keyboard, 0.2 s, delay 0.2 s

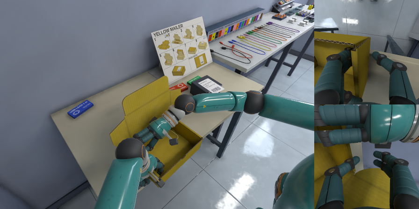R -71 535 335, -72 44 -54, -31 -90 -31, 32, tips 0 -25 145, 12 24 146, -12 24 147. L -18 620 290, 20 96 19, -70 27 -66, 26, tips 0 22 145, 12 -21 147, -12 -21 146. Base. Camera 1444, 0 68 73, 100 0 0

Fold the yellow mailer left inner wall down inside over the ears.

R> d30 r5 w20 i8 q2 l5 z35 thumb 0 4 0 L> r30 w3 k2 e3 j3 x1
